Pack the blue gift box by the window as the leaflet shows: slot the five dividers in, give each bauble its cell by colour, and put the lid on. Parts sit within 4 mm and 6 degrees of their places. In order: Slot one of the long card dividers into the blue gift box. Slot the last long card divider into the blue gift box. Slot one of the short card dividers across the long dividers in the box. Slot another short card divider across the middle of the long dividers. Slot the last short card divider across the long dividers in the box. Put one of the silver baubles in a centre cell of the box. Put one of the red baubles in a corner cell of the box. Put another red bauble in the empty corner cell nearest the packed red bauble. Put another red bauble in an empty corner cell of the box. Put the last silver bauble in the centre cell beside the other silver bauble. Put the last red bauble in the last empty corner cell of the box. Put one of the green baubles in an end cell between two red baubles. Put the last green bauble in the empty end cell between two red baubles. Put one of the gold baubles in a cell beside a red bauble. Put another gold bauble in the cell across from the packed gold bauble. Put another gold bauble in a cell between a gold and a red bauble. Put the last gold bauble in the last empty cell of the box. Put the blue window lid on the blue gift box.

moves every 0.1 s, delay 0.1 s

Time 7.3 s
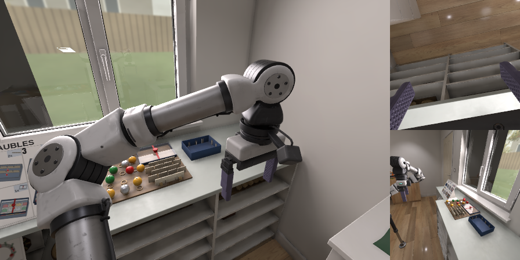C526 R529574323500600500410500456110e446549312 E473526

hold
B503500499
B511499495
B521497490
B532495486
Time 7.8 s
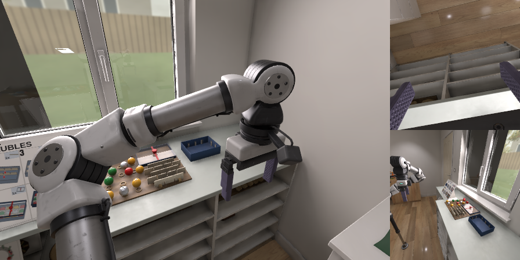C526 R529574323500600500410500456110e446549312 E473526

B542494482
B550492478
B557491475
B561490472
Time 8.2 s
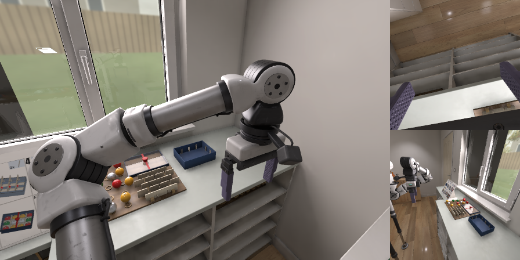C526 R529574323500600500410500456110e446549312 E473526

B564490471
B566490470
B566490471
B563490472
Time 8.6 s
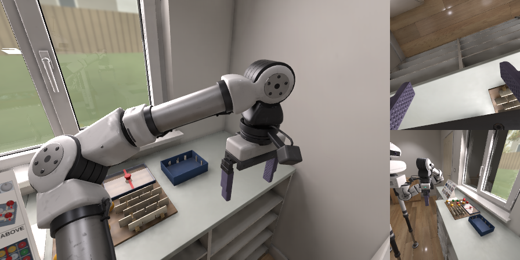C526 R529574323500600499410500456110e446549312 E473526

B559491473
B554492475
B547493479
B538494483
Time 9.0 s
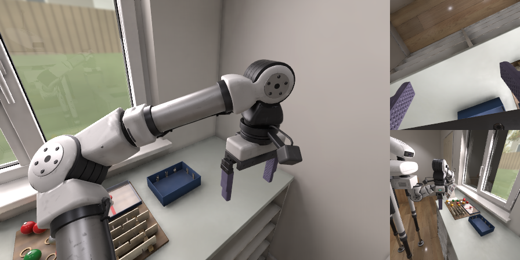C526 R529574323500600499410500456110e446549311 E473526

B529496487
B518497492
B508499497
hold
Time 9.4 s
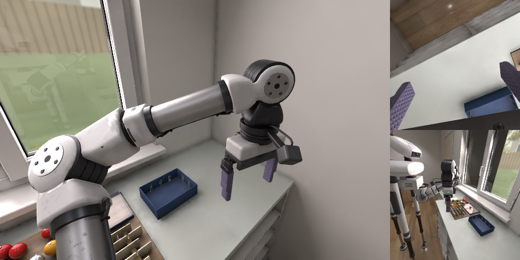C526 R529574323500600499410500456110e446549311 E473526

hold
hold
hold
hold
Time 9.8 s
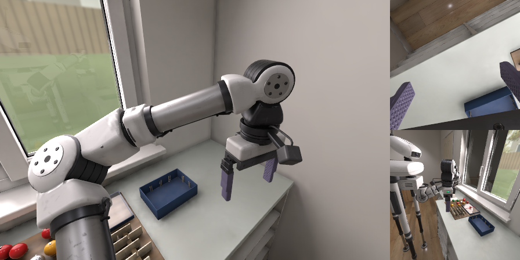C526 R529574323500600500410500456110e446549312 E473526

hold
E507503
E528513
E561527
E593541
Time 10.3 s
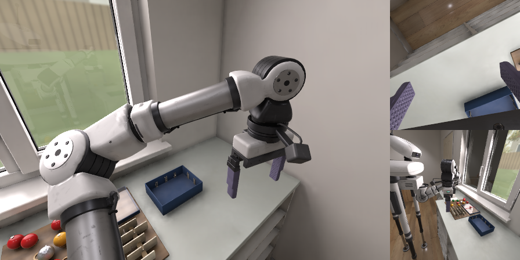C529 R539573320500600500406500465110e455548317 E479529

E615551
E620554
E608548
E579535
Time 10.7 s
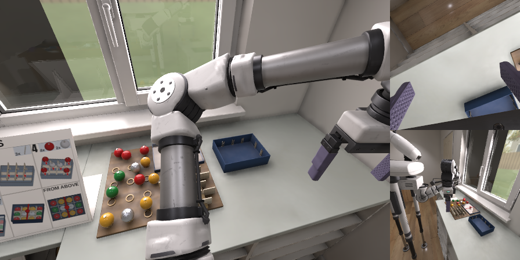C541 R577569291500600500401500513110e502543328 E507541

hold
hold
hold
hold
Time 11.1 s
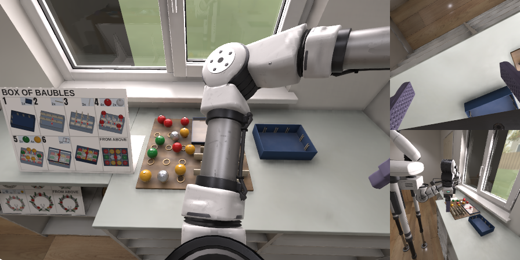C545 R586567279500600500404500528110e517542327 E516545

hold
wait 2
R493500506
R484500513500499500460
R474500521500497500460
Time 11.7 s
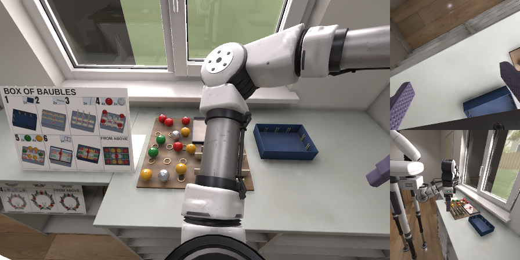C545 R583567282500600500404500528110e513543328 E516545

R467500526500494500460e452498501
R467500525500489500500e448492496
R471499522500484500500
R474500520500482501460
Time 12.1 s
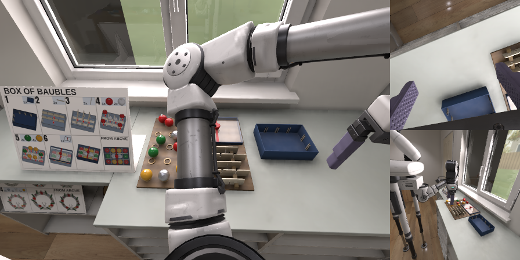C545 R570567292500600499401501512085e494543328 E516545

R475501520500481501460
R475500520500481500460
R475499520500482500471
R475500520500482501500
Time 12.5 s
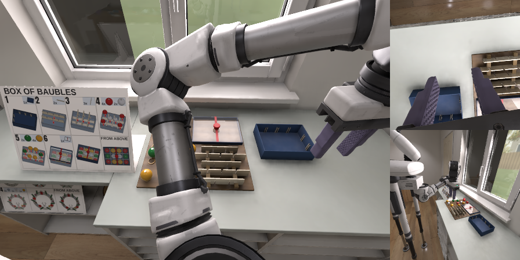C545 R559567301500600499401500484028e479544326 E516545

R475500519500482501500
R475500519500482500500
R475500519500481500500e469499485
R476501520501481500500e466489476
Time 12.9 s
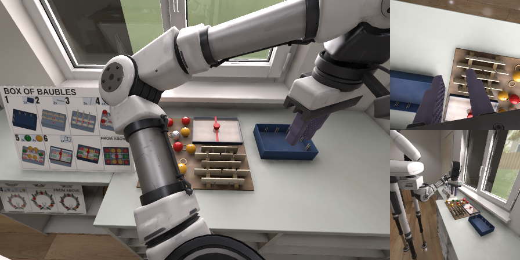C545 R548567309500600499409500458028e466545321 E516545

R476501519501482500500e468487474
R475504519500482500500e473496480
R476507519500482500500
R477512518500482501500
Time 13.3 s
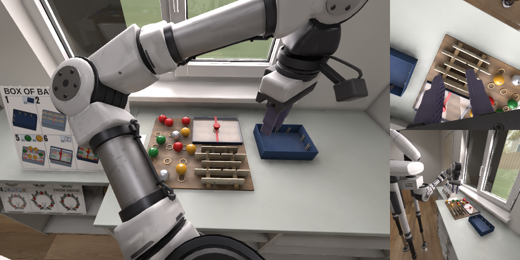C545 R538569318500600500425500434028e453543312 E516545

R479515517500481501500
R481518515500481500500
R483521514500482500500
R485525512501482500500
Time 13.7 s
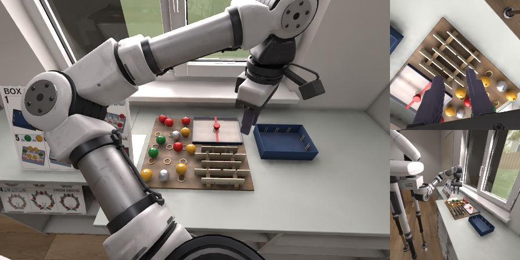C545 R530576324500600499443499418028e447546308 E516545

R487527510501482500500
R489528508500482500500
R492529507500482500500
R494530505500482500500
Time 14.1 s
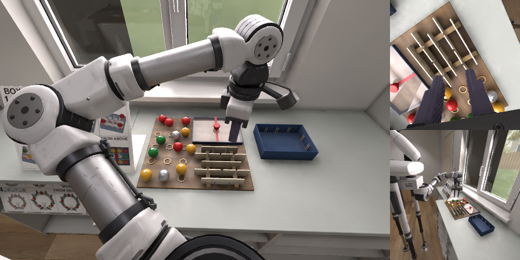C545 R525589329500600500471500404028e440550303 E516545

R494531504500482500500
R495537504501484500500e493505494
R496542503501488500500e494510497
R497540502500493500500
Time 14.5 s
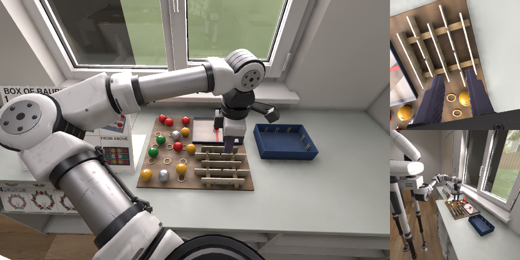C545 R522605330500600500494500400028e437553301 E516545

R499534501
R500524500
R500514500
R500506500
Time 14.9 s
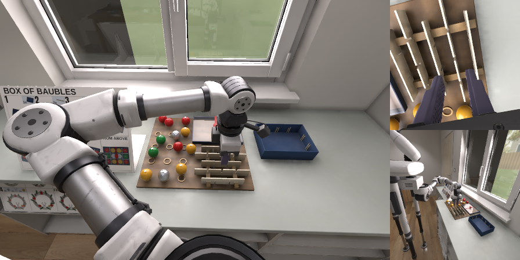C545 R522616331500600499497499400028e436558302 E516545

R500502500
hold
hold
R501507500
R502516500500500500496
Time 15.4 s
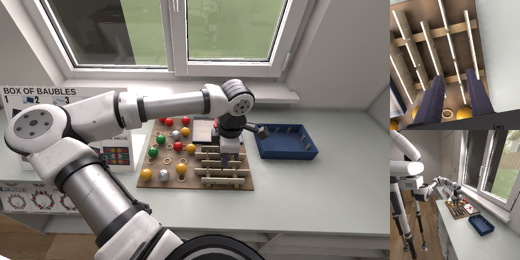C545 R522617331500600500496500400028e436558303 E516545

R502524500
R502529500
R502529500501500499500
R501526500501500499496
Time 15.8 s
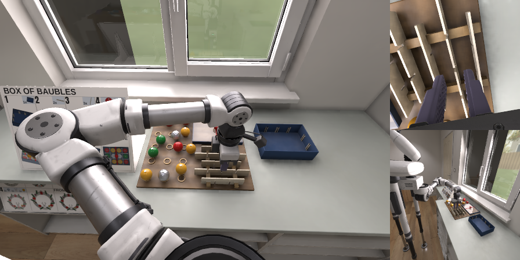C545 R523628331500600499497499400024e436564305 E516545

R500519499
R500512499500500500496
R500505500
hold
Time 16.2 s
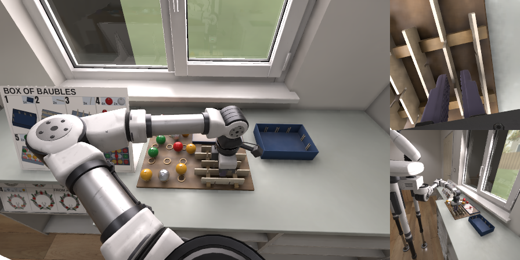C545 R523635330501600500497500400016e436566305 E516545

hold
R500500500500500500496
hold
R500500500500500500497
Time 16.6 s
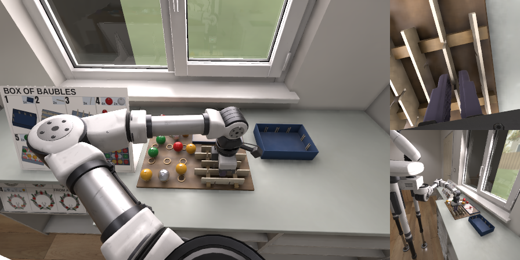C545 R523635330501600500497500400012e436566305 E516545

hold
R500500500500500500497
hold
hold
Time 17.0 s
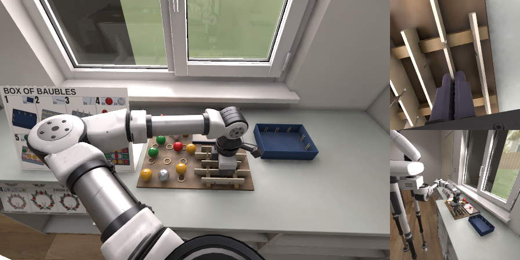C545 R523635330501600500497500400002e436566305 E516545

hold
R500500500500500500497
hold
hold
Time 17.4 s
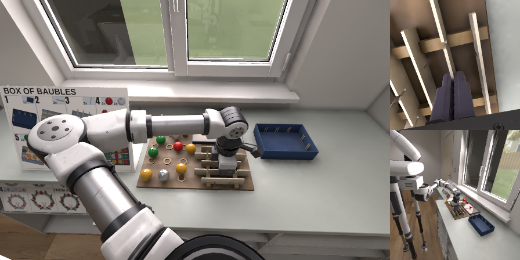C545 R523635330501600500497500400002e436566305 E516545

R500491500500500500506
R501480501
R506468504
R514462509
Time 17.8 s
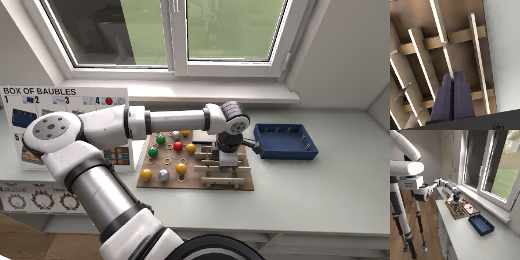C545 R523630331501600500497500400002e436564305 E516545

R526465516
R537473522
R543483526
R545491528
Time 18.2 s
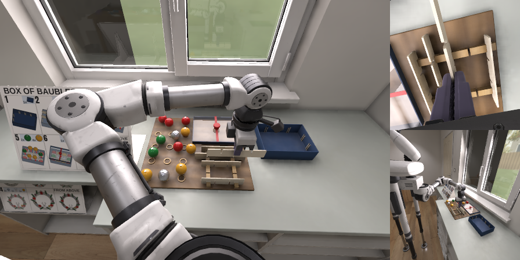C545 R539615340500600500497500400002e451556316 E516545

R546496529
R546499529
R546500529
R546501529
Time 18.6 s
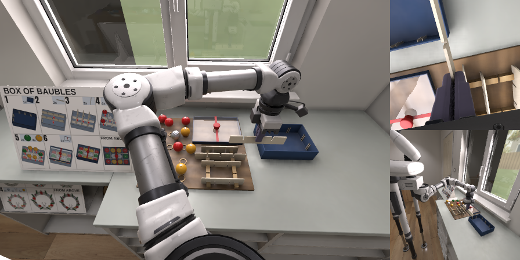C545 R559614352500600499496499400002e472556327 E516545

R546501529
R545502529
R544502528500501500500
R542503527
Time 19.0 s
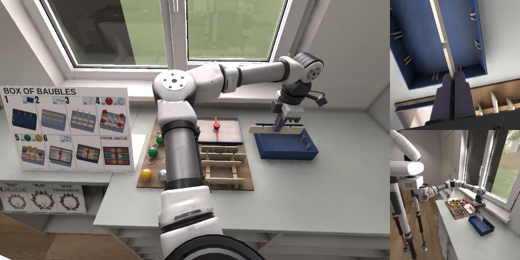C545 R576614363500600499496499400002e488557333 E516545

R535504523501500500500
R527506518
R515508511
R505510505
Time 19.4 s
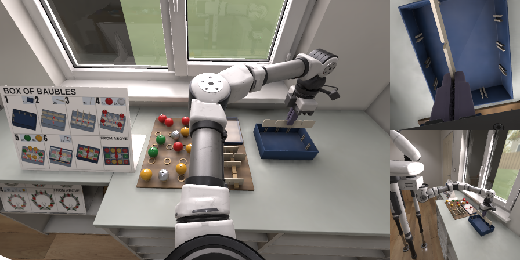C545 R591616372500600499496500400002e508561335 E516545

R500507502
hold
hold
hold
R498506501
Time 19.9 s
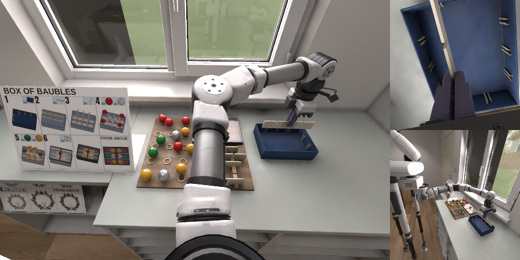C545 R591618372501600500496500400002e508562335 E516545

R497512502
R497516502
R499516501
R500517500
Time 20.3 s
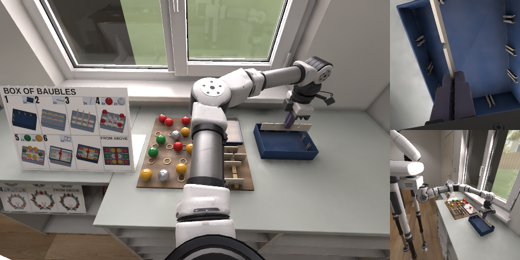C545 R590623373500600500496500400002e507565336 E516545

R500517500
R500517500
R500516500
R500515500
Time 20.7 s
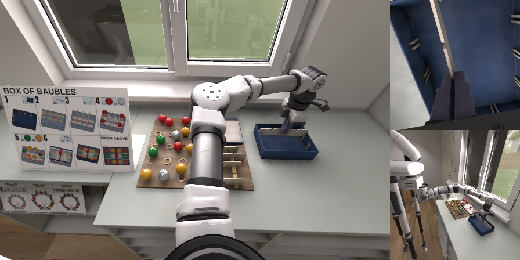C545 R590629373500600500496500400002e507568336 E516545

R499513500
R500510500
R500508500
hold
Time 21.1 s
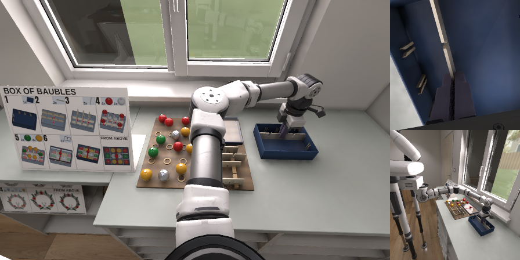C545 R590635373500600500496500400002e507571336 E516545

hold
hold
R500501500500500500513
hold
hold
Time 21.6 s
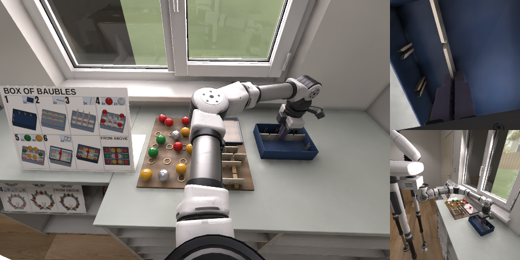C545 R590636373501600500496500400006e507571336 E516545

hold
hold
R500499500
R500494500
R500486500
